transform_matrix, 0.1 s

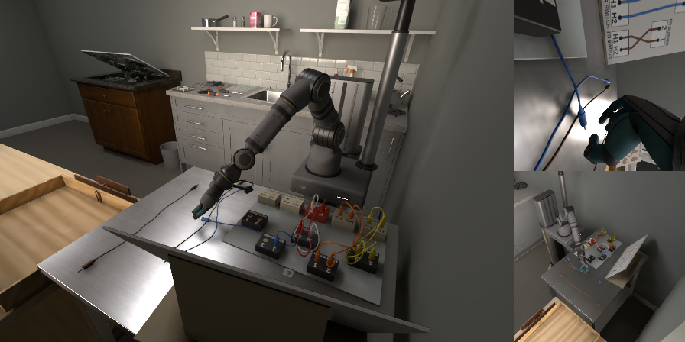R 559 -252 127, 6 -61 -79, 99 10 0, 11, tips 14 22 91, 15 56 91, 6 36 62. Base. Camera 1025 187 621, -78 -40 -49, -47 88 1
matrix: -0.079 0.995 0.061 0.559 0.789 0.100 -0.606 -0.252 -0.610 0.000 -0.793 0.127; gripper: 0.011; thumb: 0.014 0.022 0.091; index: 0.015 0.056 0.091; middle: 0.006 0.036 0.062
base: 0.000 0.000 0.000

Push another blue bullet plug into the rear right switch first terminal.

matrix: -0.060 0.997 0.044 0.561 0.785 0.075 -0.615 -0.253 -0.616 -0.002 -0.787 0.105
